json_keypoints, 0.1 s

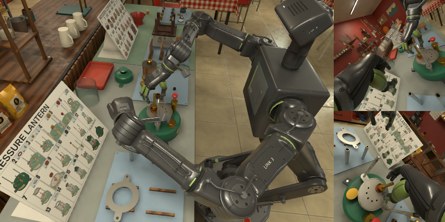R 492 2 174, 0 0 -100, 90 43 0, 44, tips 15 18 124, 24 76 125, 6 77 125, -10 40 66, -21 39 60. L 563 191 244, 14 -36 -92, -36 85 -39, 24, tips 15 -20 124, 15 -74 125, 7 -44 74, -10 -40 66, -22 -39 60. Base. Camera 408 705 808, 3 -71 -71, -99 -9 5
{"right": {"points": [492.2, 2.1, 293.8, 463.5, -11.2, 173.7, 521.0, 16.0, 173.8], "thumb": [14.9, 17.6, 124.4], "index": [23.5, 75.9, 125.3], "middle": [6.0, 76.6, 125.1], "ring": [-10.0, 40.0, 66.1], "little": [-21.3, 39.2, 59.7]}, "left": {"points": [546.1, 234.3, 354.8, 555.3, 209.8, 235.7, 571.1, 172.9, 252.5], "thumb": [15.1, -20.1, 124.1], "index": [15.2, -73.5, 125.4], "middle": [6.7, -43.8, 73.7], "ring": [-9.7, -40.0, 65.9], "little": [-21.5, -39.2, 59.5]}, "base": [0.0, 0.0, 0.000]}

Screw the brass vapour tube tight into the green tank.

{"right": {"points": [492.2, 2.0, 278.7, 465.8, -10.2, 158.6, 518.8, 15.0, 158.8], "thumb": [14.9, 20.6, 124.4], "index": [23.5, 71.9, 125.3], "middle": [6.0, 72.6, 125.1], "ring": [-10.0, 41.0, 66.3], "little": [-20.3, 39.2, 59.7]}, "left": {"points": [546.0, 234.3, 354.9, 555.2, 209.9, 235.8, 570.9, 173.0, 252.5], "thumb": [15.2, -20.2, 124.2], "index": [15.4, -74.3, 125.5], "middle": [6.6, -43.8, 73.9], "ring": [-9.8, -40.0, 65.7], "little": [-20.7, -39.3, 59.0]}, "base": [0.0, -0.1, 0.000]}
